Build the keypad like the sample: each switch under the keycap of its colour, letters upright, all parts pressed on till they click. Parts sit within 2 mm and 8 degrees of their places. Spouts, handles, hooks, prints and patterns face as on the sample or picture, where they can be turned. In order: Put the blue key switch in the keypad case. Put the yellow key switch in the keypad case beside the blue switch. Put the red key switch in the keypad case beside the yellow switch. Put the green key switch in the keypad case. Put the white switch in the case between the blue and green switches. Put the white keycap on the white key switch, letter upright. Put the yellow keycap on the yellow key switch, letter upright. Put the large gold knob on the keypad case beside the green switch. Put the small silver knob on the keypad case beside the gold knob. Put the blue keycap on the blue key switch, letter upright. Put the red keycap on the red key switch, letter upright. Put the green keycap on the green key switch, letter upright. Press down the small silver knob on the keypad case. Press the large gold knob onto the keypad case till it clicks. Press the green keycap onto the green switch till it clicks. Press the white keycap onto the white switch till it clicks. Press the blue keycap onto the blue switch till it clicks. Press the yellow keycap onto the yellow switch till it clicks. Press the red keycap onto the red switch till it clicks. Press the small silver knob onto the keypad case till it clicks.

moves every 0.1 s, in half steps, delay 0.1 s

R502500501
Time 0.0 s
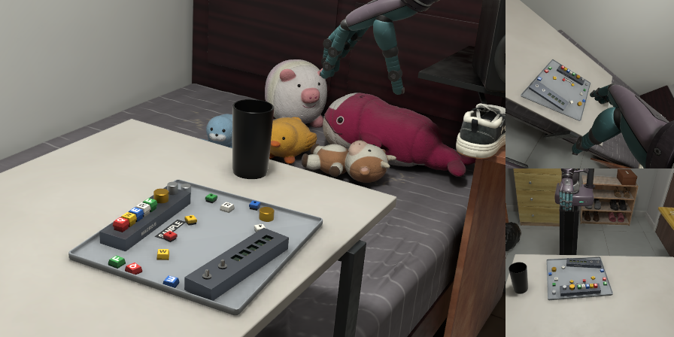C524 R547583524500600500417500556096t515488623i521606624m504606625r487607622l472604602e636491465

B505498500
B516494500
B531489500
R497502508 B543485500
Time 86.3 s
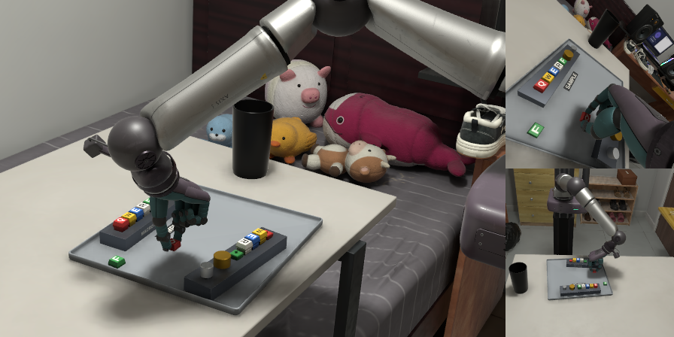C524 R481654526499600500541500591007t515530625i516560626m507544571r490540563l479539557e541548525

R576484526500422500500e564408534
R576484526500422500500
R576484526501422498500
R578484526501422498500
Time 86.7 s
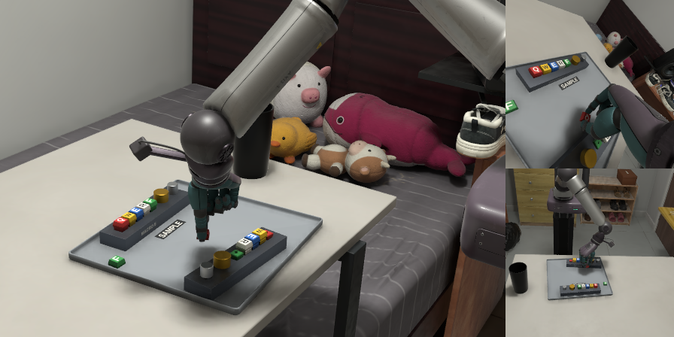C524 R493651531499600500496500600007t515530625i516560626m507544571r490540563l479539557e552533531

R576484526500422500500
R576484526500422500500
R576484526500424500500
R575484523500424500500e587454536
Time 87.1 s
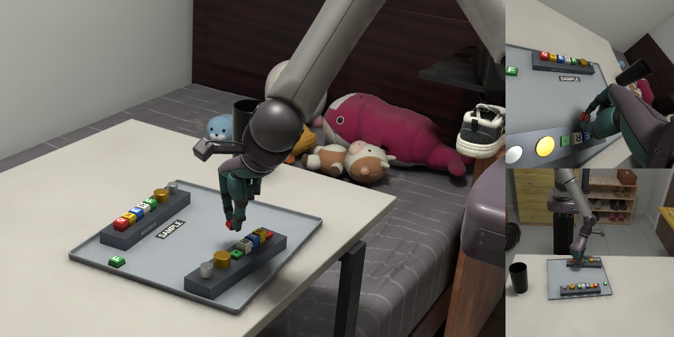C524 R505648536500600501452499588007t515530625i516560626m507544571r490540563l479539557e565522536

R569488521498430499500e585468542
R554506516498448499500
R533522510500468500500
R516524504
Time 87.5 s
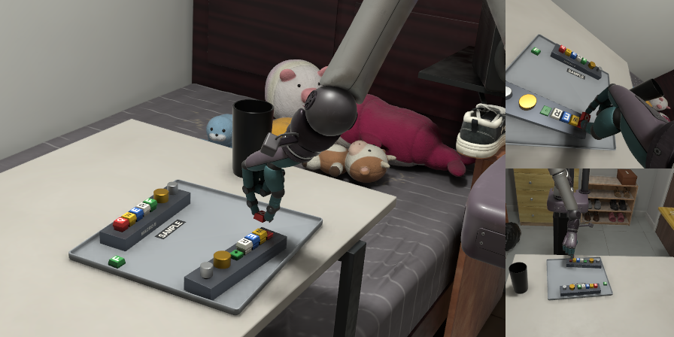C524 R515648539500600500424500564007t515530625i516560626m507544571r490540563l479539557e576519543

R506514500500494500500
hold
hold
R502500501
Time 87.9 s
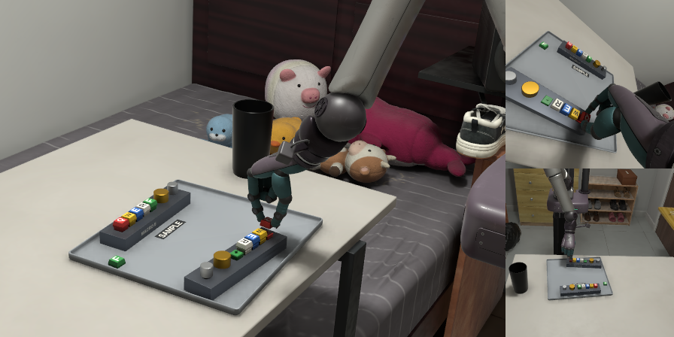C524 R516650539500600500421500561007t515530625i516560626m507544571r490540563l479539557e576520544

hold
R500500500
R497502501500502500500
R497506501
R500512500
R502516501
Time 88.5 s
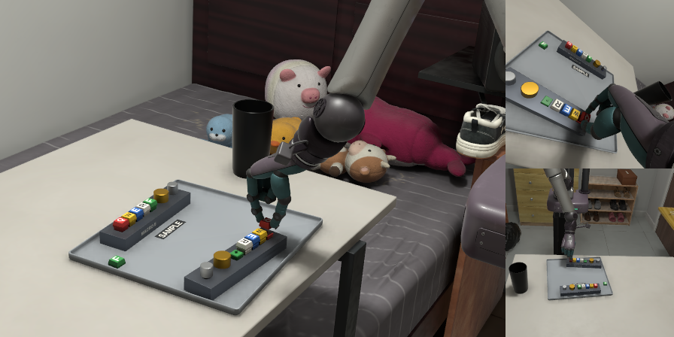C524 R516651539500600500421500562007t515530625i516560626m507544571r490540563l479539557e575521545

R502516501
R502512501
hold
hold
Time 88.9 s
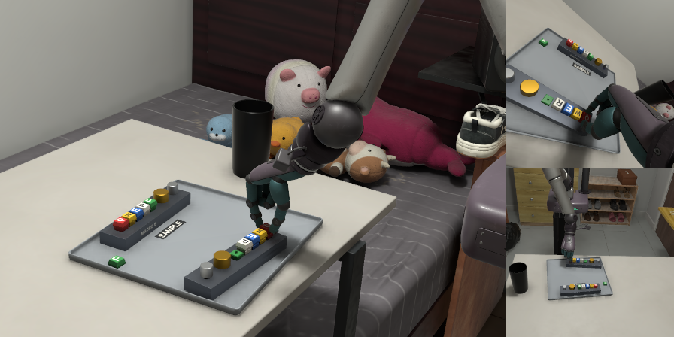C524 R516654539500600500421500562007t515530625i516560626m507544571r490540563l479539557e574524546

hold
Rt500502499i500498499
Rt500501500i500499500
Rt500499500i500501500
Rt500497500i500503500
Rt500495500i499505500
Rt500492500i499511500m500500502r500500502l500500501
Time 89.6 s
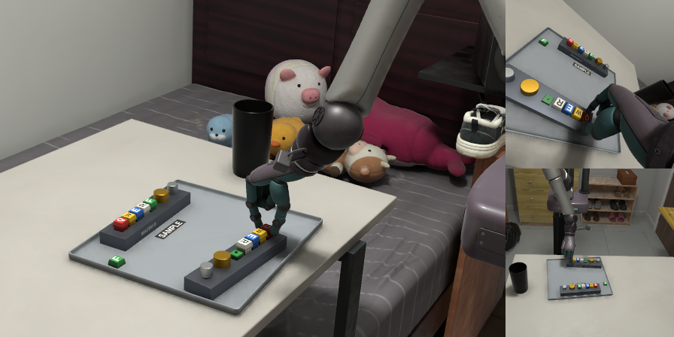C524 R516654539500600500421500562010t515528624i516561626m507544571r490540563l479539557e574524546

Rt500497500i499508500l500500502
Rm500500502r500500502
Rm499500502r500500502
Rl501500501
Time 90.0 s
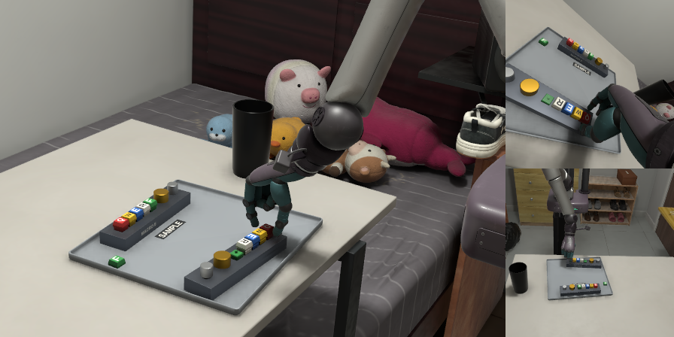C524 R516654539500600500421500562018t515523624i515570626m506543574r490540566l479539559e574524546

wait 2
R501496498
R501482498
R494468498
R469462491
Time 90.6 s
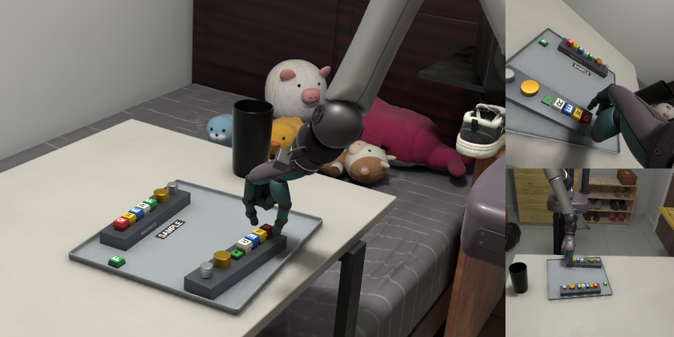C524 R515652539500600500421500562018t515524624i515570626m506543574r490540566l479539559e574522545

R437466481499498502500
R404484471e451504461
R385502466500496500500e434526465
R377514463500496500500e423542467
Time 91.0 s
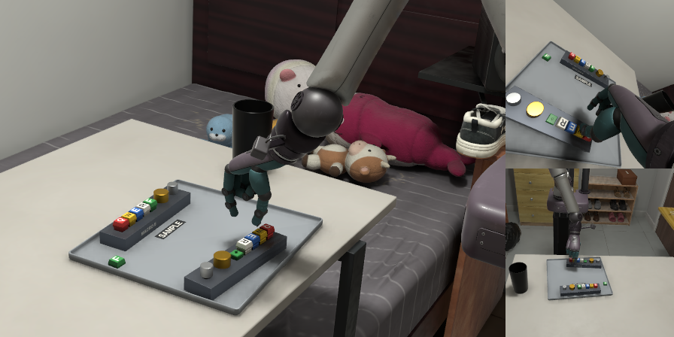C524 R502649535500600500421500561018t515524624i515570626m506543574r490540566l479539559e568521538

R373520462500494500500e423550467
R373520462e424556468
R373520462502496501500
R375520465502496501500
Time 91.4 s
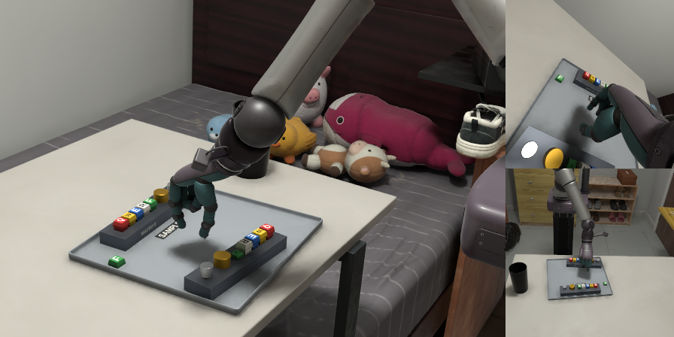C524 R480652529500600500419501559018t515524624i515570626m506543574r490540566l479539559e555530532

R376522465499496502500
R386526469499496502500
R401530472499496502500
R435534480
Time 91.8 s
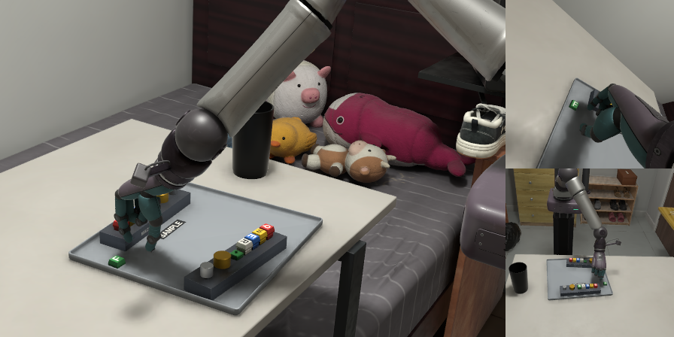C524 R460657523501600500418501557018t515524624i515570626m506543574r490540566l479539559e545542528

R466534489
R489524496
hold
hold
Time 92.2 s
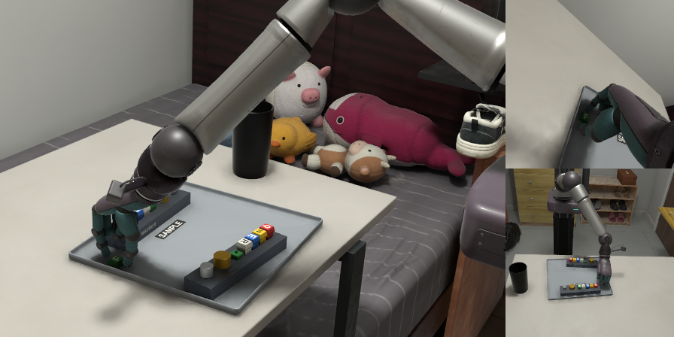C524 R455662522500600500417500556018t515524624i515570626m506543574r490540566l479539559e541548526

hold
hold
R504500501e495498490
Re491488471
Re487482453
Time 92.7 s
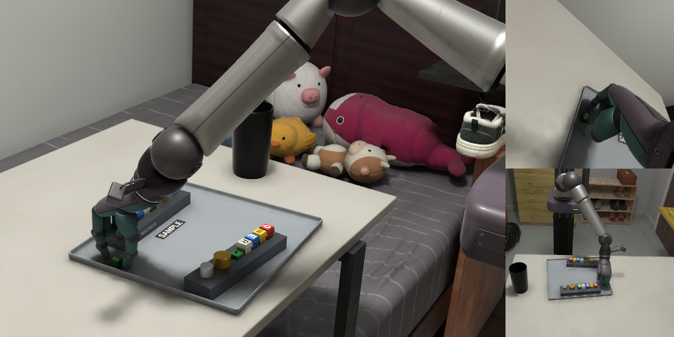C524 R455662522500600500417500556018t515524624i515570626m506543574r490540566l479539559e541547525

Re486480439
Re486482435
Ri500499499e486484433
Rt500505500i500492500e488490445
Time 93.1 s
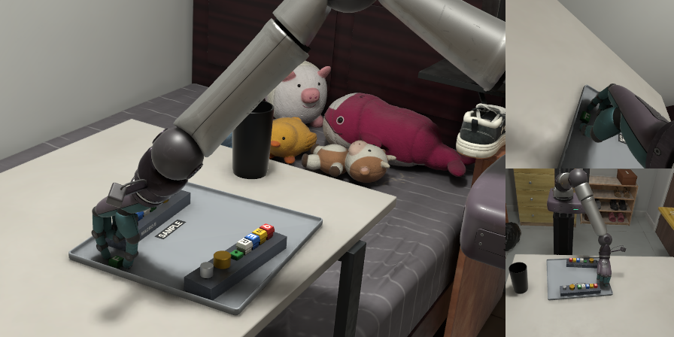C524 R455662522500600500417500556018t515524624i515570626m506543574r490540566l479539559e538544514

R502500501i500494500
Rt500505500i500494500
Rt500505500i501493500
R504500501t500504500i501493500
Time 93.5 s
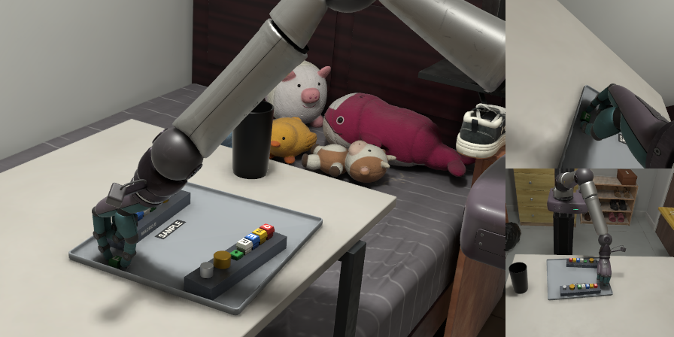C524 R455662522500600500417500556010t515529625i515564626m506543574r490540566l479539559e538543510

Rt500504500i501492499
Rt500501500i501495499
Rt501504499i501495498m500500498r500500498l500500499
R504492500500498500500l500500498
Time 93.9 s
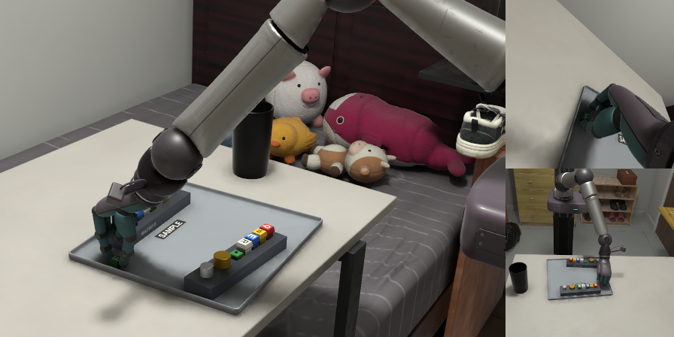C524 R455662522500600500417500556007t515530625i516560626m506544574r490540566l479539559e538543510

R506476500500496500500t500503499m500500497r500500498
R513464500500482500500t500503499r500501498
R525464501500458500500
R538474501500436500500
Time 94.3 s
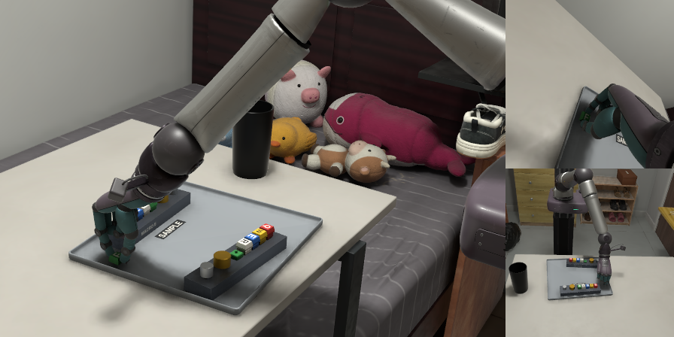C524 R456659522500600500414500551007t515530625i516560626m506544571r490540563l479539557e540539512

R547482500499422502500e530466534
R549486499499418502500e529474538
R550490497498420499500e525480537
R549492499498424499500e520488533
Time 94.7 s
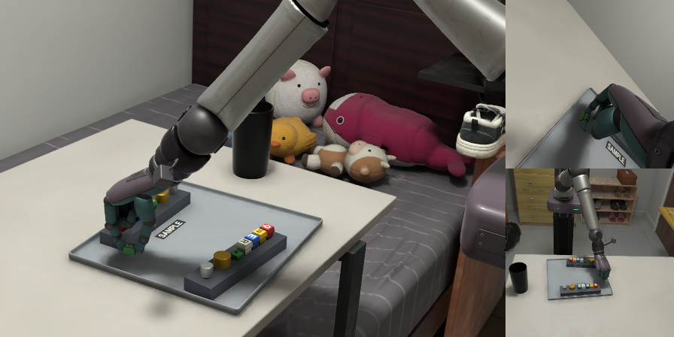C524 R463655522500600500400500510007t515530625i516560626m506544571r490541563l479539557e545534519

R548490498500424500500
R549490499500422500500
R549488499500418500500
R551490500498414499500
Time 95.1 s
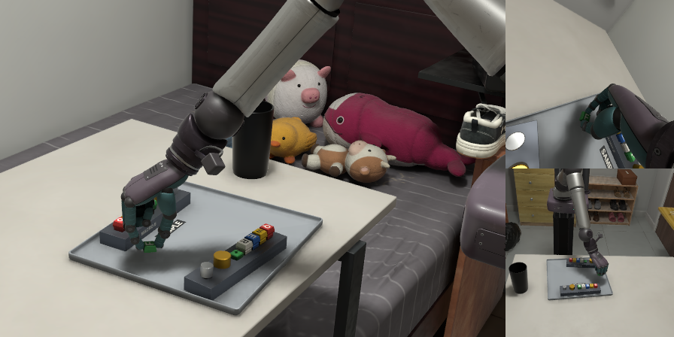C524 R470654521499600501406500465007t515530625i516560626m506544571r490541563l479539557e548532523

R552490502498412499500e500514517
R553490500498412499500
R551488500500412500500
R551488500500412500500
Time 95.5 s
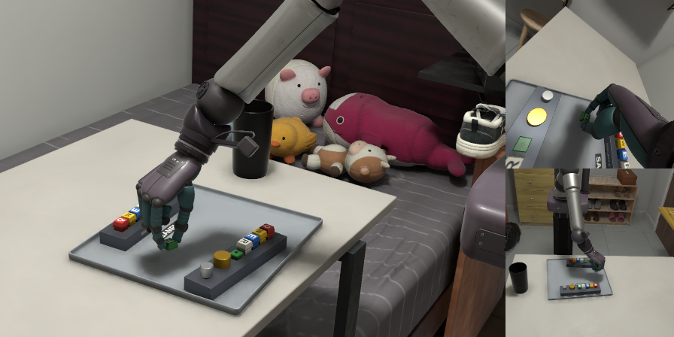C524 R477653521500600500431500428007t515530625i516560626m506544571r490541563l479539557e548534526

R551488500500410500500
R551488500498410499500
R551488500498410499500e483522494
R551488500501412498500
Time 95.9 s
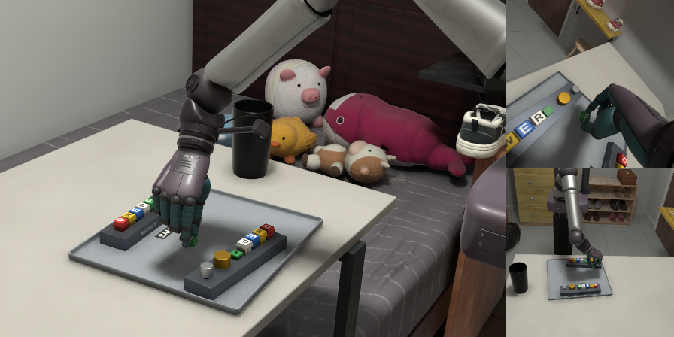C524 R487651521499600500483500401007t515530625i516559626m506544571r490541563l479539557e547538528

R550488497501412498500
R550488497500412500500
R549488499500412500500
R549488499500412500500
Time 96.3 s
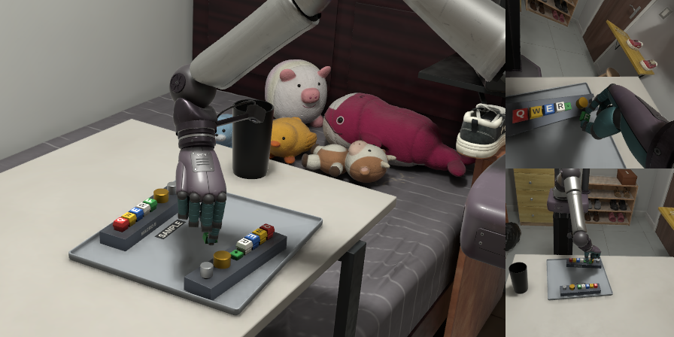C524 R495649521499600500534500406007t515530625i516560626m506544571r490541563l479539557e545539525

R548488498500414500500e487496465
R543496499501426498500
R532512499501448498500
R519520501501470498500
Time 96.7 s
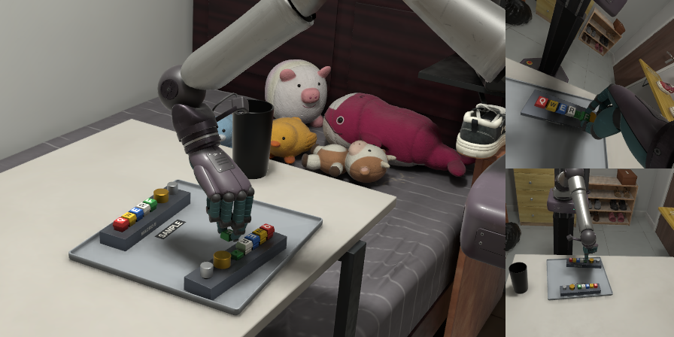C524 R502648521499600500573500432007t515530625i516560626m506544571r490541563l479539557e543538520

R510518502500486500500
hold
hold
hold
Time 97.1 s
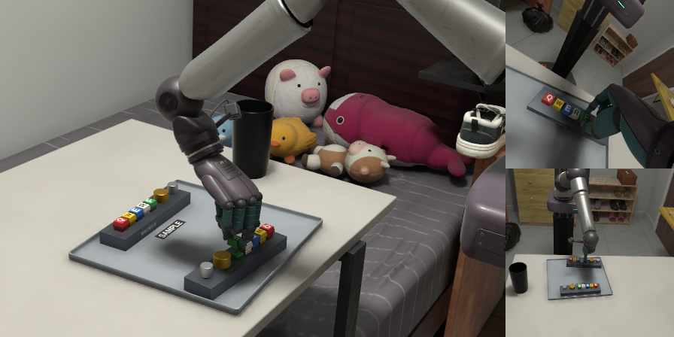C524 R504651521500600500579500439007t515530625i516560626m506544571r490541563l479539557e542539519

R503498499
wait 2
R503500499500502500500
R505504498500504500500
R505510498500506500500
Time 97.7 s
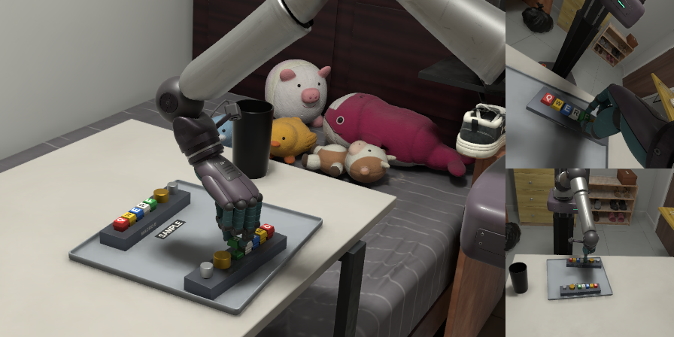C524 R504651521500600500579500438007t515530625i516560626m506544571r490541563l479539557e542539519

R505514498
R503516499
R502514501
R502508501
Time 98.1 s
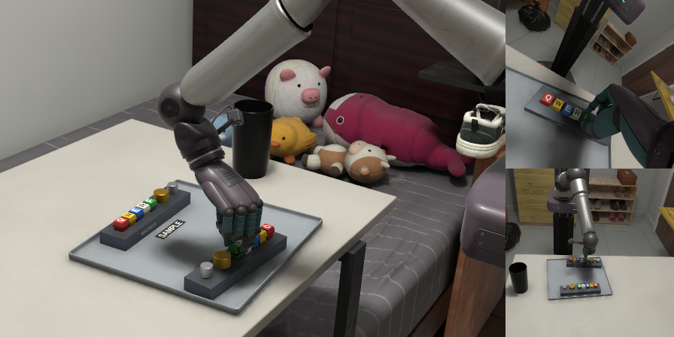C524 R504654521500600500577500437007t515530625i516560626m506544571r490541563l479539557e542541520

hold
hold
Ri500497499m500500499l500500499
Rt500501500i500499500
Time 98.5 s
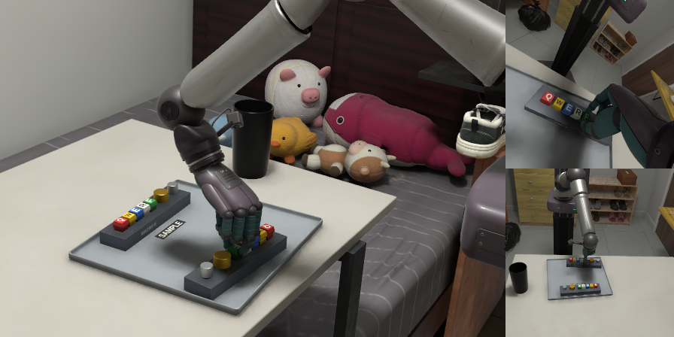C524 R504654521500600500577500437007t515530625i516560626m506544571r490541563l479539557e541541520

Rt500499500i500501500m500500501l500500501
Rt500497500i500503500m500500501l500500501
Rt500495500i500505500
Rt500494500i499508500m500500501r500500502l500500501
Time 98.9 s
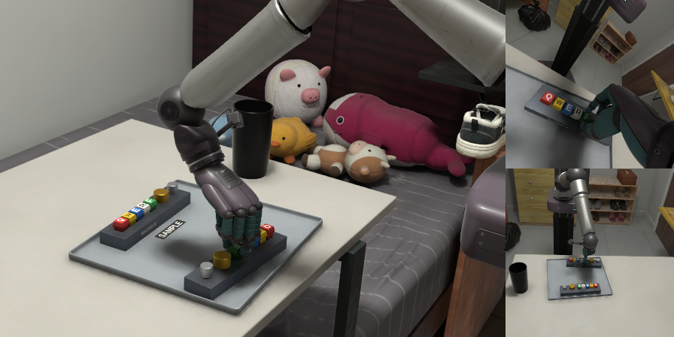C524 R504654521500600500577500437011t515527625i516562626m506544572r490541563l479539558e541541520

Rt500498500m500500502
Rl500500501
Ri500501500r500499501l500500501
Rr500499501
Rm500500501
hold
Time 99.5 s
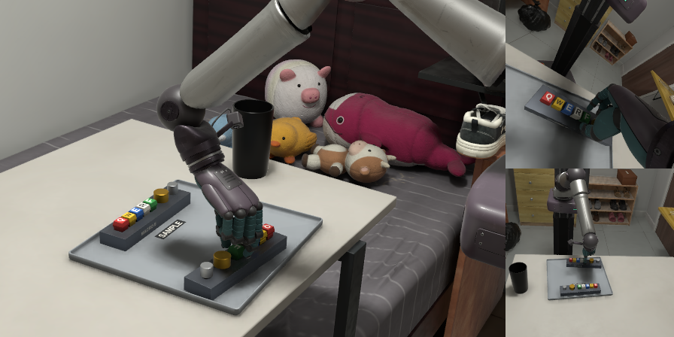C524 R504654521500600500577500437016t515525625i515568626m506544574r490540566l478539559e541541520

hold
R503486499
R499472491500502500500
R488468468500508500500
R477474440500514500500
R470484419500520500500
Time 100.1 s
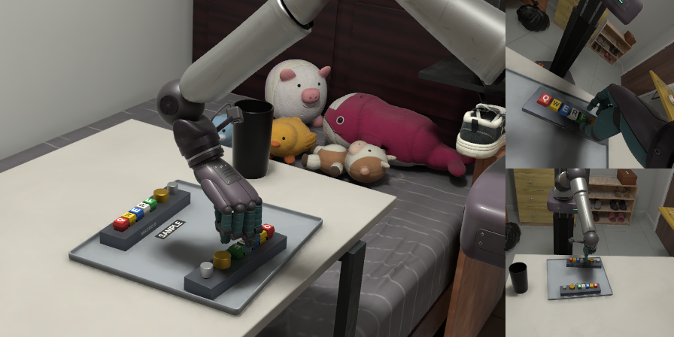C524 R503650518500600500576500435016t515525625i515569626m506544574r490540566l478539559e542539518

R466490413500522500500
R472496426500520500500e489504471
R479498446499516502500e489504477
R490500469
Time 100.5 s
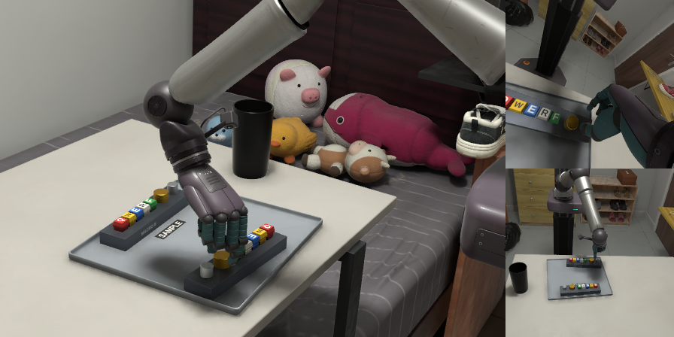C524 R497649504500600501568500426016t515525625i515569626m506544574r490540566l478539559e541539513

hold
hold
hold
hold
R504506501
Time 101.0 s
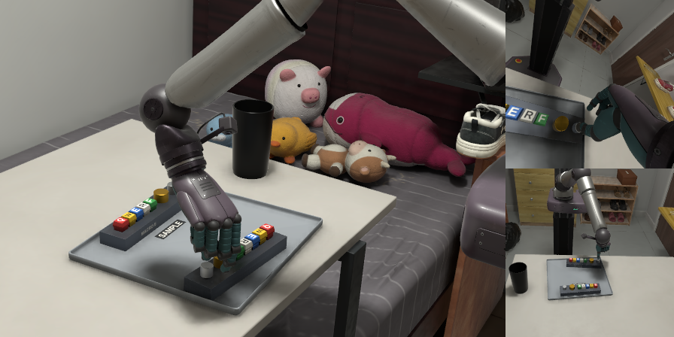C524 R496649501500600500566500424016t515525625i515569626m506544574r490540566l478539559e540539513

R504514501
R504528501
R504536501
R504532501
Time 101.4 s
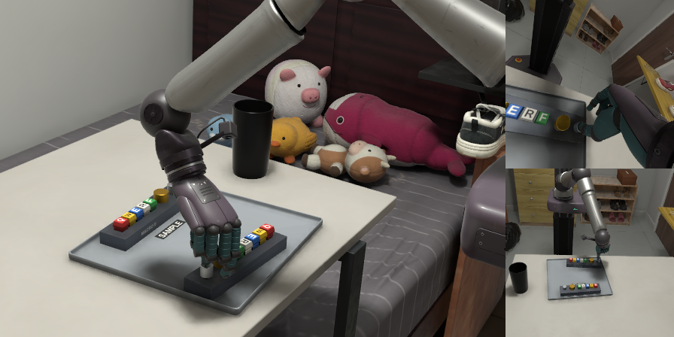C524 R496651502499600501565501424017t516525624i515568626m506544574r490540566l478539559e540540513

R504530500499500497500
R505516498
R507500498
R507490498
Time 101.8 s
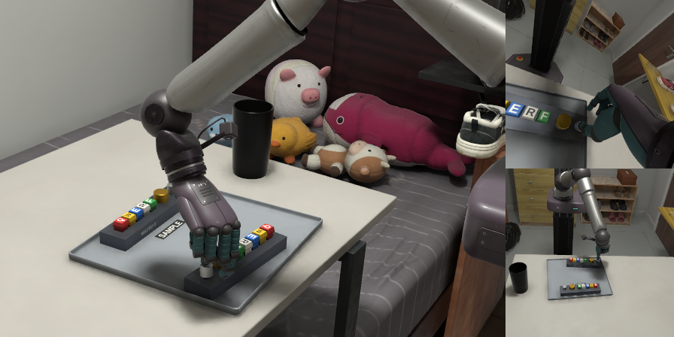C524 R496651502498600502565502424016t515525624i515569626m506544574r490540566l478539559e540540513

R508482501
R516484514
R526486529
R530494539
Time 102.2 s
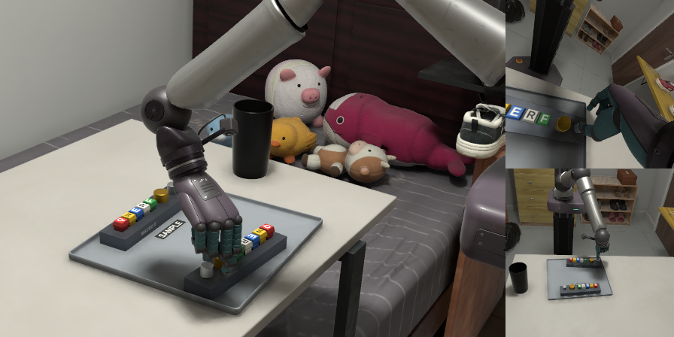C524 R497650503500600500566500424016t515525625i515569626m506544574r490540566l478539559e540539513

R529496536
R523498530
R518500521
R510506512e498504499
